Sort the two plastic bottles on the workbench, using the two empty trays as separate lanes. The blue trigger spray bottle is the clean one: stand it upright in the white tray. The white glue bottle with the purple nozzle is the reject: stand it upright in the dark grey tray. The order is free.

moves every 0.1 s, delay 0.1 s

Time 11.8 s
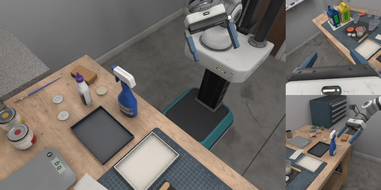C551 R556605371531557424405521477110e595530475

hold
R492503499500503501500
R479509497500507502500
R465515498501511502500
R455520500502514503500
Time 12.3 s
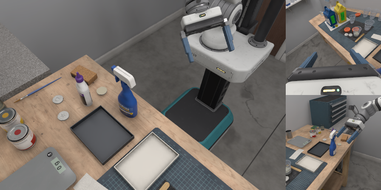C551 R550607370525558422403519483110e594530474

R450522504503516504500
R450524508504517504500
R450525513504517504500
R451525516505517504500
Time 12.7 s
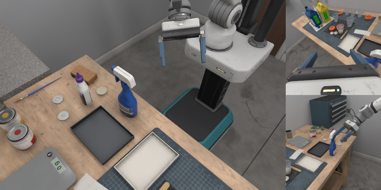C551 R530617372505562421401515506110e588530468

R453525519506517504500
R455526522507517504500
R456527524507516503500
R457528525507516503500
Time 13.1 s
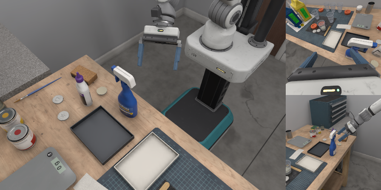C551 R510627380484568428405508530110e581530463

R461529523507514503500
R467529520507512503500
R474526513505509502500
R482523505504506501500
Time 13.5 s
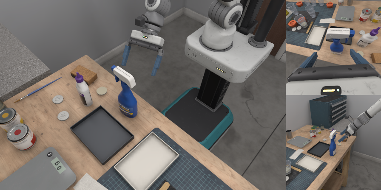C551 R495639388469573439412502547110e572532459

R490515500502504500500
R496506499
hold
hold
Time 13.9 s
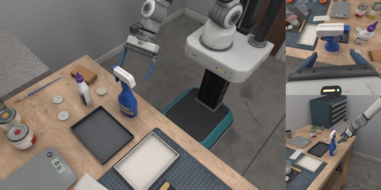C551 R491645388466574442414500551110e566534455

R500502498
R497511491
R494521484
R490529478
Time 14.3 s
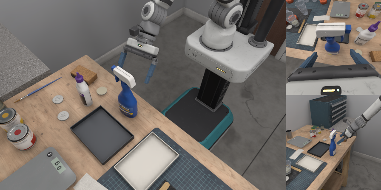C551 R490647386466574442414500551110e564535454

R489531476
R489528478
R489524481500499501500
R491518486
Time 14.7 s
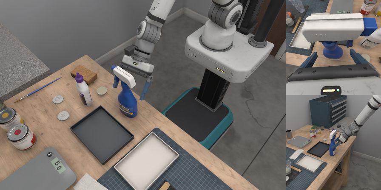C551 R486660377466574442414500551110e553541444

R494513490
R497506495
hold
hold
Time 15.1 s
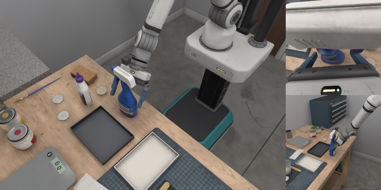C551 R483665373466574442414500550110e547546439

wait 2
R500500500500500500460
R500500500500500500460
R500500500500500500460
R500500500500500500460
R501500500500500500460
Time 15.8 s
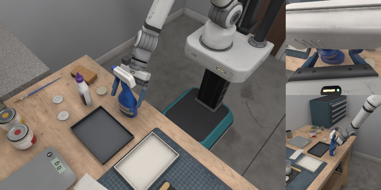C551 R483665373466574442414500551098e547546439

R501500500500500500460
R500500501500500500460
R500500501500500500490
R500498500500500500490
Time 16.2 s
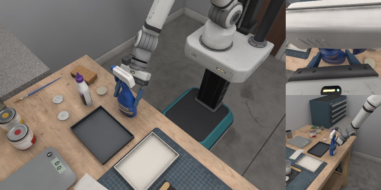C551 R484665373466574442414500551079e547546439

R500492499500500500490
R500483498
R500476498
R501474499
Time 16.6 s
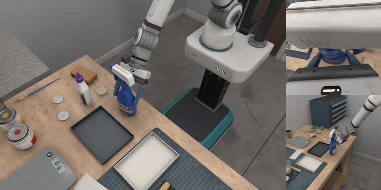C551 R483661372466574442414500551078e549544440

R501483500
hold
R500498500
hold
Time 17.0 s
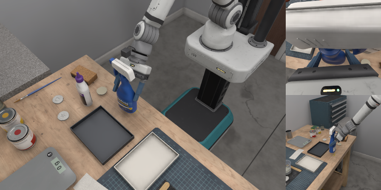C551 R484656372466574442414500551078e553542442

hold
hold
hold
R504497490500499500500
R508496479500497500500
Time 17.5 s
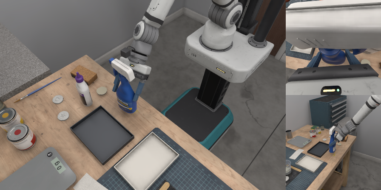C551 R484656372466574442414500551078e553542442

R512495466500494500500
R514495459500491500500
R516494453499489500500
R518495450499488500500
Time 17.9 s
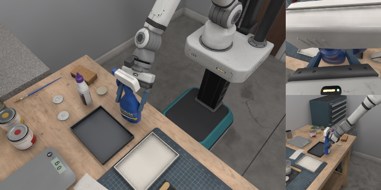C551 R489654357472575439409500542078e553543437

R519495449500488500500
R519496449500488500500
R518498452499489500500
R516501455499490500500
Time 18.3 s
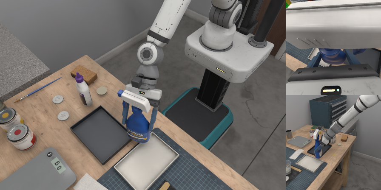C551 R497653336483575436403500525078e553548428

R514505462499492500500
R511510469500494500500
R508514479
R504516488499499500500
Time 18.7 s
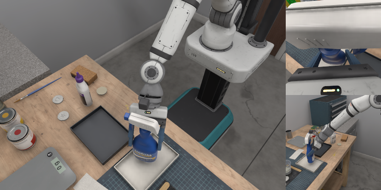C551 R503657320490575434401500515078e552554418

R502515495
R501511499
R501505501
hold
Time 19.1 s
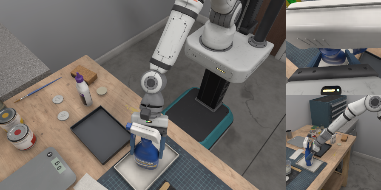C551 R503663318490574433401500515079e550558414

R500501501
hold
R500502501501500500531
hold
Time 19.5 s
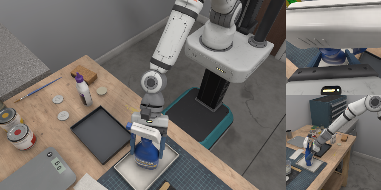C551 R504663318490574433401500515078e550558414

hold
R500500500
hold
hold
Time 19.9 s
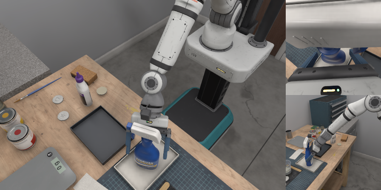C551 R503664318490574434401500515109e550559413

hold
hold
R496491510500501500500
R491483521500503500500
R482478532500505500500
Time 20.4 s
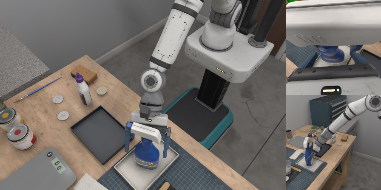C551 R502661320489574434401500516109e550558414

R475479537501507500500
R470482540501509499500
R469484541501510499500
R469486543501510499500
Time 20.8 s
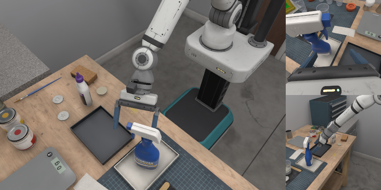C551 R491653336483575436404501527109e550551425

R468487543501511500500
R468489544501511500500
R469491544502511500500
R470492545502511499500
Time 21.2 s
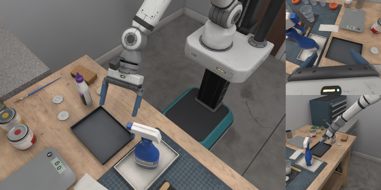C551 R478648354474576440409501541109e549546434

R471492546501512499500
R472493546501512500500
R472494547501512500497
R473496547501513500500
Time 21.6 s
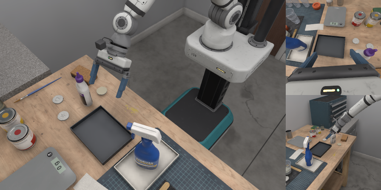C551 R465645373465577446417501555109e548544443

R473497547501513500500
R475500544501512500500
R477503538501510500500
R480508527501508500500
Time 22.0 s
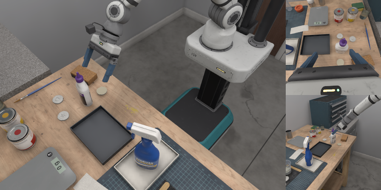C551 R454644391456577454428501569106e547542449

R484511516501506500500
R491508506
hold
hold
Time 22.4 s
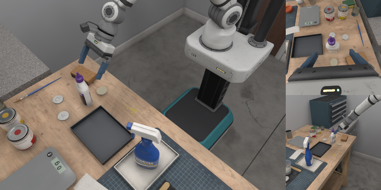C551 R448647397454578458433500574106e543544450

hold
R494511494
R488521487
R484530482
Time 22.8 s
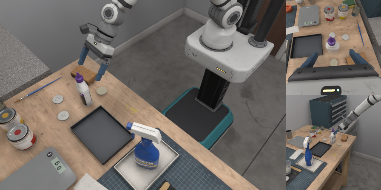C551 R447650396453578458433500574106e542545450

R483530481
R484527484
R485523487
R489518490
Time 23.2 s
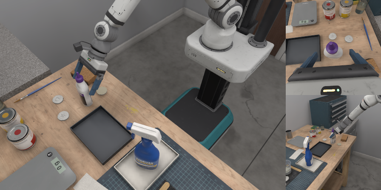C551 R440662388454578458433500574106e532554443

R492512493
R496506496
hold
hold
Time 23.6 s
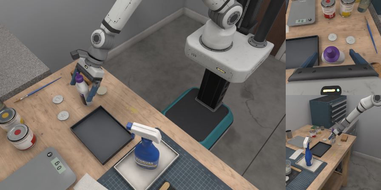C551 R438667386454578458433500574106e527559440

hold
hold
R499500501500500500471
R499500501500500500460
R499500501500500500460
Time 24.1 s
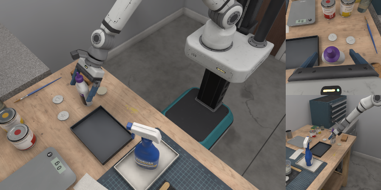C551 R437667386453578458433500574105e527559440

R500500500500500500460
R500500500500500500460
R500500500500500500460
R500499500500500500460
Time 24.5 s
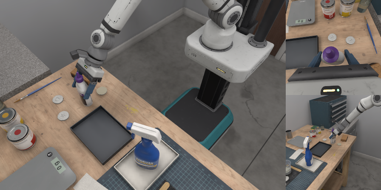C551 R437667386454578458433500574069e527559440

R500499501500500500490
R500499501500500500490
R500498500500500500490
R501491499
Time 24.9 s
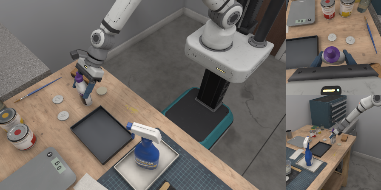C551 R437667386454578458433500574064e527559440

R501483498
R502477499
R502477499
R501485499
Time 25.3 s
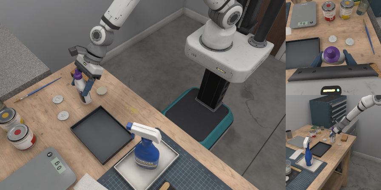C551 R437662385454578458433500574064e529557441

hold
hold
R505498491500499500500
R511496480500497500500
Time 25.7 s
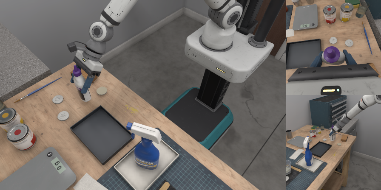C551 R438658385454578458433500574064e531555442

R517494468500495500500
R521494461500493500500
R523494455500491500500
R525495452499490500500
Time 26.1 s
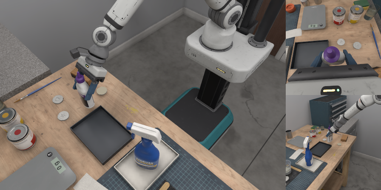C551 R444657373457578455428500569064e534555437

R524498453499491500500
R522501457500492500500
R519507463500493500500
R515513471499494500500
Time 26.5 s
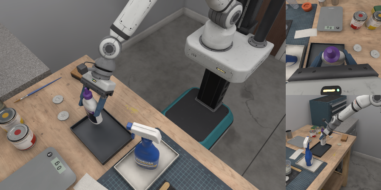C551 R454656354463578450420500559064e537557429

R510518481
R505519490
R503517496500499500500
R501512500
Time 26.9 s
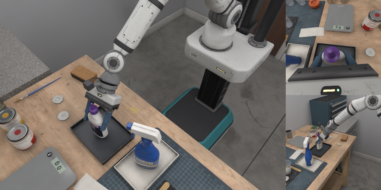C551 R459663345466578447417500555064e535561424

R500506501
hold
R501501501
hold
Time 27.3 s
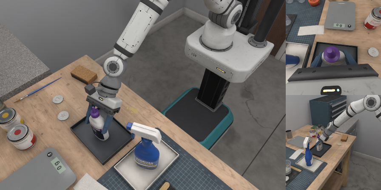C551 R459666345466577447416500554064e534563423

hold
R500502500500500500540
R500502500500500500540
R500502500500500500540
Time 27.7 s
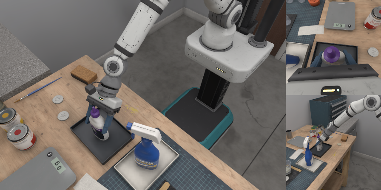C551 R459666345466577447416500554064e534563423

R500500500500500500535
hold
hold
hold
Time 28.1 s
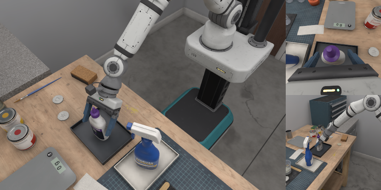C551 R459667345466577447416500554098e534563423

hold
R501497501
R505487508
R511474516
